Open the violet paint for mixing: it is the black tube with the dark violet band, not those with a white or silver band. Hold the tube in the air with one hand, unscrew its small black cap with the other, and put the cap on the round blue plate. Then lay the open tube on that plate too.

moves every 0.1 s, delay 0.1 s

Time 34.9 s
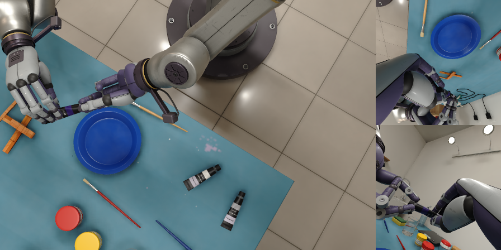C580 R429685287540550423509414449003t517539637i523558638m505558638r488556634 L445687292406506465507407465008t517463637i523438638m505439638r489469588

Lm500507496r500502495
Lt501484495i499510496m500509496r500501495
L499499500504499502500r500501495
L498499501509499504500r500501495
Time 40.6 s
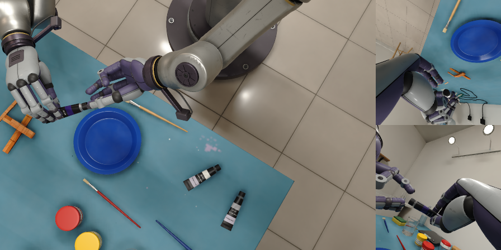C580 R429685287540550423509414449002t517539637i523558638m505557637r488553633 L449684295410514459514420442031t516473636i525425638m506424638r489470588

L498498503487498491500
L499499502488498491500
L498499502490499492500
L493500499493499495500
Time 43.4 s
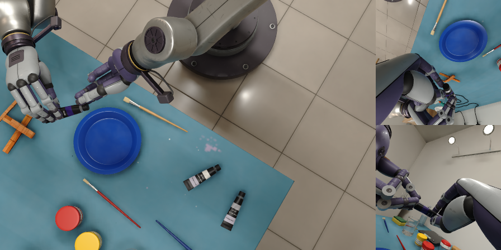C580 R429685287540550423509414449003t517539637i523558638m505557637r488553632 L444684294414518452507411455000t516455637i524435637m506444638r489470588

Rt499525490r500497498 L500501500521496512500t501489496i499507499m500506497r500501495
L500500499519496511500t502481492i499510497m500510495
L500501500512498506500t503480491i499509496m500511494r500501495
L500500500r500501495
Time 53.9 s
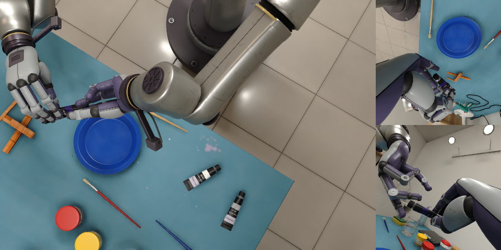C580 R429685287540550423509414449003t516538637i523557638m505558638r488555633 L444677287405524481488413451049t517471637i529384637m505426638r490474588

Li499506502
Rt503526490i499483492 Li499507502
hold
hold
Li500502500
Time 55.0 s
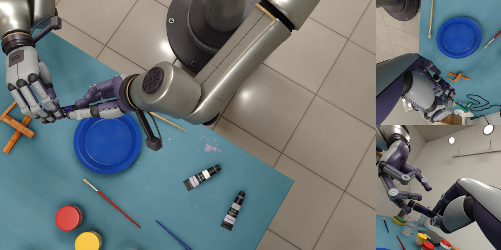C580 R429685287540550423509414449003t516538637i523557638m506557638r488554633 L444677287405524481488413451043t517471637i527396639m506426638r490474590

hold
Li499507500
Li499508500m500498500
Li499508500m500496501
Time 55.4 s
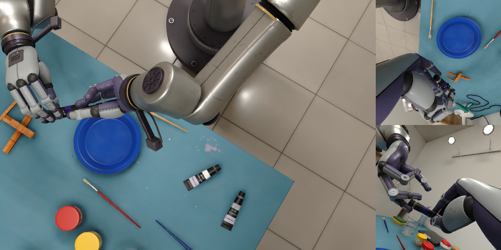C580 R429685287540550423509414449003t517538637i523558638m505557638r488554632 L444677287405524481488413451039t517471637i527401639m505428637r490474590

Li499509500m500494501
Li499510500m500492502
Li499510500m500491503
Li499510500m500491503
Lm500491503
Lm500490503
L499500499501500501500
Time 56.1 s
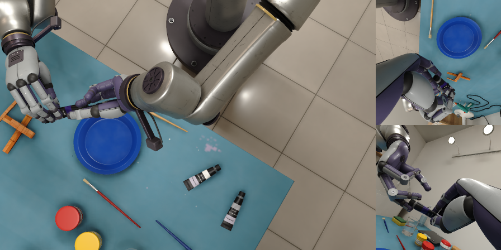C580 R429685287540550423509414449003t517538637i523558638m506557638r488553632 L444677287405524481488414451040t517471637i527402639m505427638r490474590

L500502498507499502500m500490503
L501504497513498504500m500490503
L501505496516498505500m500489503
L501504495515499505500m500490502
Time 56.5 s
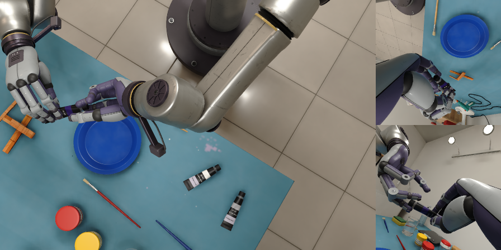C580 R429685287540550423509414449003t517538637i523558638m506557638r488554633 L445678286404523482493422438040t517471637i527402639m506426638r490474590

L500503497510499503500
L500501499
Lm500492502
hold
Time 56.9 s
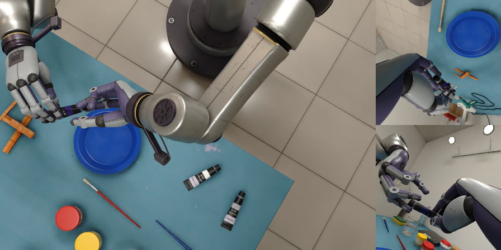C580 R429685287540550423509414449003t517538637i523558638m505557638r488554633 L445679285404522484495428431040t517471637i527402639m505426638r490474590

Li499509500m500491501
Li499512500m500492501
Lm500492501
Lm500491501
Lm500490502
Lm500489503
Lm500488503
hold
Rm500498499
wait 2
Li499512500m500492501
Lm500493500
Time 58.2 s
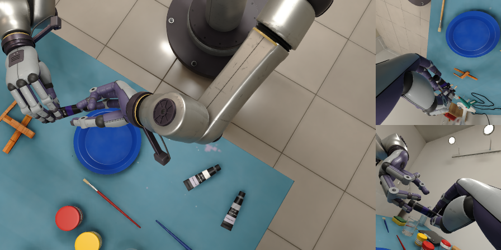C580 R429685287540550423509414449003t517538637i523558638m506557638r488554633 L445679285404522483495428431040t517471637i527402639m506425637r490474590

Lm500494499
hold
Rt501525491r500495497 Lm500492501
Li499511500m500489503
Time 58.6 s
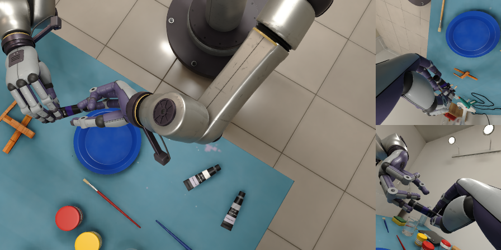C580 R429685287540550423509414449003t517538637i523558638m505557638r488554632 L445679285404522483495428431040t517471637i527403639m506426634r490474590

hold
Lm500489503
Li499512500m500489503
hold
Lm500489503
hold
L500500499501500501500
L500502498507500502500m500489503
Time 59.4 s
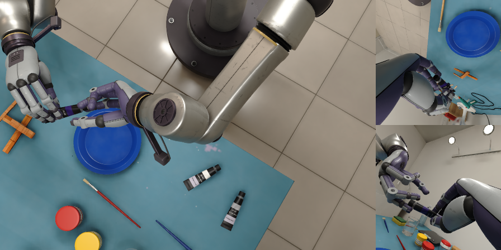C580 R429685287540550423509414449003t517538637i523558638m505557638r488554632 L445679285404522484495428431040t517471637i527403639m505425635r490474590

L501504496514499504500
L501505496517498505500m500489503
L501505496517498505500m500489503
L500503497511499504500m500489503
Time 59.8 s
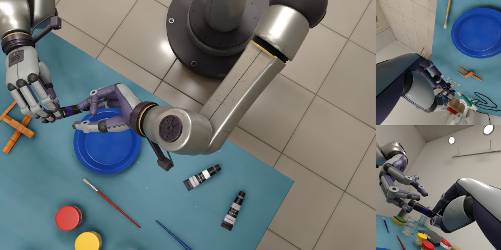C580 R429685287540550423509414449003t517538637i523558638m506557638r488554632 L445680284403520486500443418041t517471637i527403639m505424635r490474590

L500501499m500489503
Lm500488503
hold
hold
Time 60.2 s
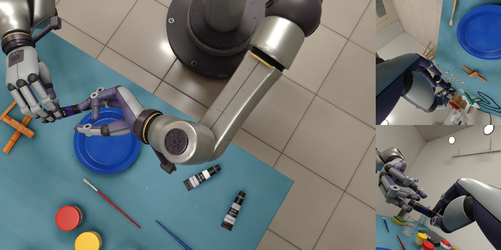C580 R429685287540550423509414449003t517538637i523558638m506557638r488554632 L445681283403518487502448414041t517471637i527402639m505423636r490474590

hold
L500502499505499501500
L500503498509499502500
L500504498511499503500
Rt501525490r500496498 L500504498511499504500
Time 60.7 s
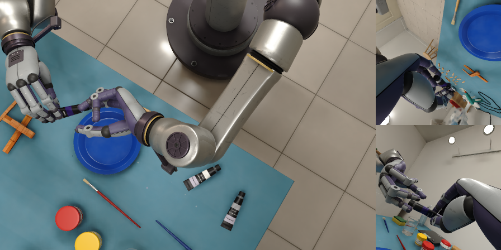C580 R429685287540550423509414449003t517538637i523558638m505557638r488554632 L446681283402518487504456410041t517471637i527403639m505423636r490474590

L500503499507499503500m500488503
hold
hold
hold
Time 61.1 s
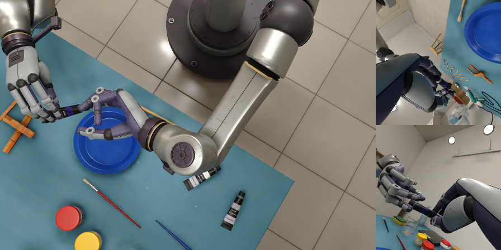C580 R429685287540550423509414449003t516538637i523558638m505557638r488554632 L446682283402516488506464407042t517471637i527402639m505422636r490474590

L500503499507499502500
L501505498514498503500
L501504498511499503500
hold
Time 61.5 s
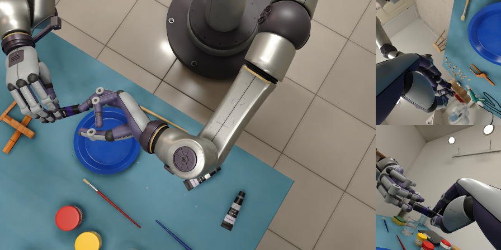C580 R429685287540550423509414449003t516538637i523558638m506557638r488554632 L446683282402515488508475403042t517471637i527403639m506422636r490474590

Lm500489502
hold
Lt509501500i500505499m500505501
Lt511501500i500503499
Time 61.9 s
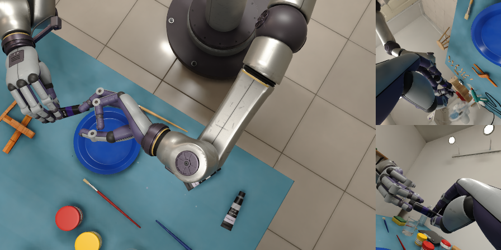C580 R429685287540550423509414449003t516538637i523558638m505557638r488554632 L446683282402514489508477403042t517471637i527403639m506422636r490474590

Lt510501500
Li500501500m500502501
Li500499500m500502501
Li500499501m500503501
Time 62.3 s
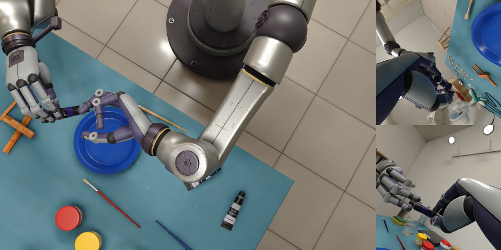C580 R429685287540550423509414449003t516538637i523558638m506557638r488554632 L446683282402514489508476403040t528472637i527404638m505427638r490474590

hold
Lm500503500
Lm500503500
Li500502500m500503500
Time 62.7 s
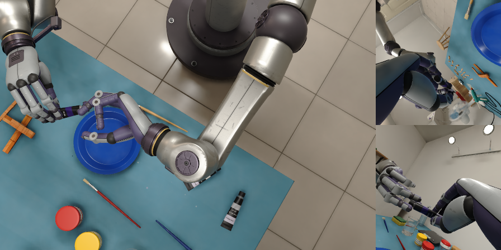C580 R429685287540550423509414449003t516538637i523558638m506557638r488554632 L446683282402514489508476403039t528472637i527402638m506430638r490474590

Li500503500m500503501
Li500503499
Li500502499m500503500
Lt494500500m500505500
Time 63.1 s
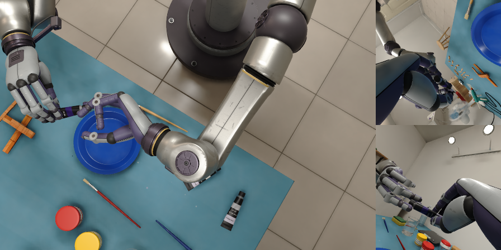C580 R429685287540550423509414449003t516538637i523558638m505557638r488554632 L446683282402514489508476403037t528472637i527403638m505434639r490474590

Li500501500m500511495
hold
Li500501501
Li500502501
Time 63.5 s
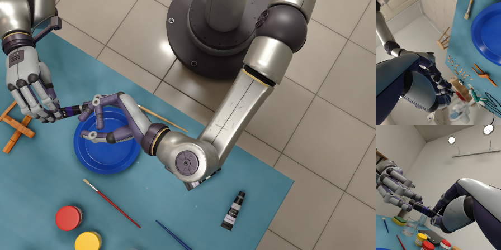C580 R429685287540550423509414449003t517538637i523558638m505557638r488554632 L446683282402514489508476403032t522472637i527403638m506445634r490474590

Li500503501
hold
Ri498481491m500498498r500497499 Li500502501
Li500501500
Li500500499
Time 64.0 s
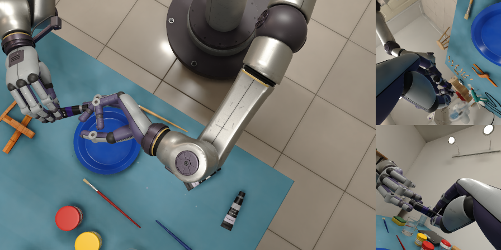C580 R429685287540550423509414449003t517539637i523558638m506557637r488554632 L446683282402514489508476403031t522472637i527403639m505445634r490474590

Li500498499
Li500498499
hold
L499500500499500500500i500501499
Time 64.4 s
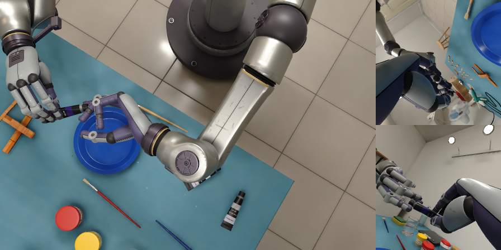C580 R429685287540550423509414449003t516538637i523558638m506557637r488554632 L446683282402514488508476403032t522472637i527401638m506445634r490474590

L499499504494500498500i500503500
L499498508489501497500i499505501
L499496509485502496500i500502501
L499498507484502495500i500500501
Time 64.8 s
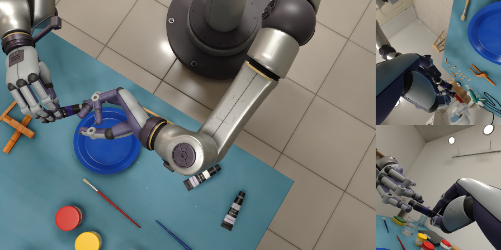C580 R429685287540550423509414449003t516538637i523558638m506557637r488554633 L445683284402516488506462407030t522472637i527405638m505445634r490474590

L499497507483502494500i500498500
L498498506483502494500
L498497505483501495500
L499498505483501495500
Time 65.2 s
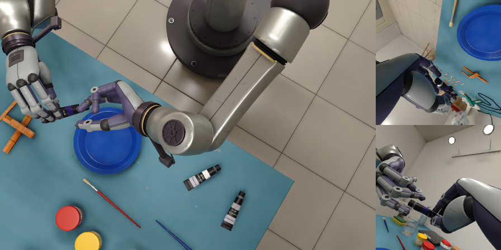C580 R429685287540550423509414449003t516538637i523558638m506557637r488554633 L445682287403519485500440420031t522472637i527403638m505445634r490474590

L499498505483502495500
L499499505484502495500
L499499504484502495500
L500498503484501495500
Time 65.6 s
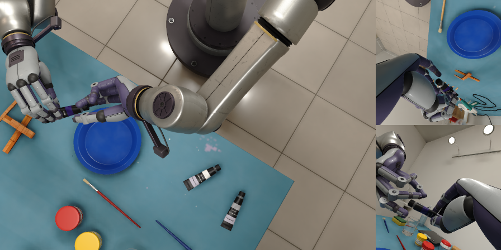C580 R429685287540550423509414449003t516538637i523558638m506557637r488554633 L444681289404522483493422438031t522472637i527403638m506445634r490474590

L499499503486501495500
Rm500499500r500495498 L499499503489501496500
L499500502494501498500
L500499501
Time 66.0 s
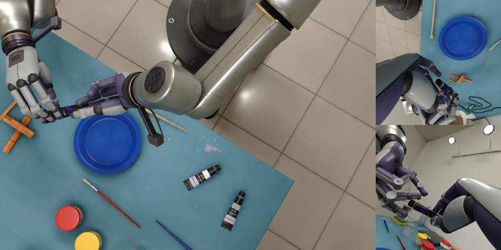C580 R429685287540550423509414449003t516538637i523558638m505558638r488554633 L444681290405524481488413451031t522472637i527403638m505445634r490474590

hold
hold
Lt500493500i499508500m500507496
Lt499488500i499510500m500505498
Lt499488500m500502499
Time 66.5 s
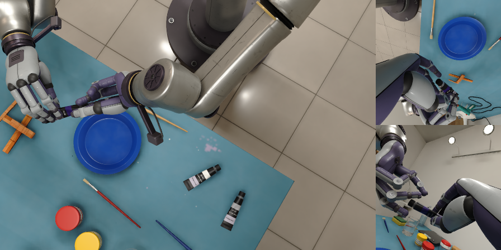C580 R429685287540550423509414449003t516538637i523558638m505558638r488554633 L444681290405524481488413451020t522466637i526409638m506449632r490474590

Lt500487499
hold
Lt501494499
hold
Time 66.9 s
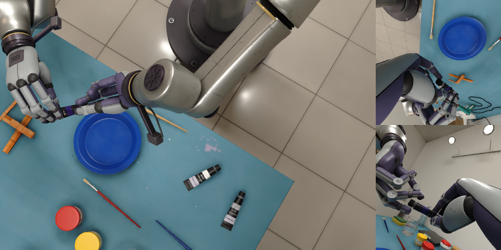C580 R429685287540550423509414449003t516538637i523558638m505558638r488554633 L444681290405524481488413451007t522454636i526413638m506448632r490474590

hold
hold
L500504501
L500506502
L500505501
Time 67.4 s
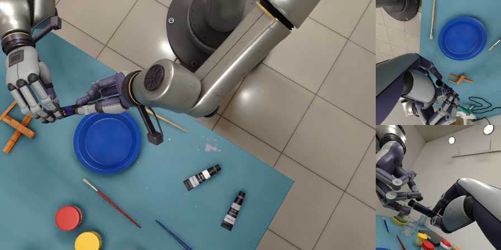C580 R429685287540550423509414449003t516538637i523558638m506558638r488554633 L444682290405524481488414451006t522453636i526413638m505448632r490474590

hold
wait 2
Lt501492496i499507500
Rt501524491r501494497
Lt501493497
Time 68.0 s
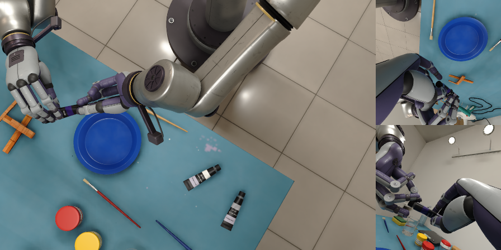C580 R429685287540550423509414449003t516538637i523558638m506558638r488554633 L444683290405524481488413451001t523450634i525416638m506448632r490474590

Lt502491496
Lt502490495
Lt502489495
hold
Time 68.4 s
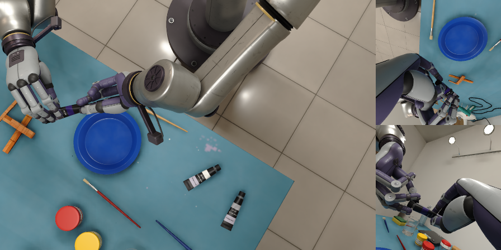C580 R429685287540550423509414449003t516538637i523557638m506557638r488554633 L444683290405524481488413451000t524444632i525418638m506448632r490474590

Li500503499
Lt500497499i500505499
Rt502526490i499484492 Lt500502501i499507498
Lt499506503i499508499
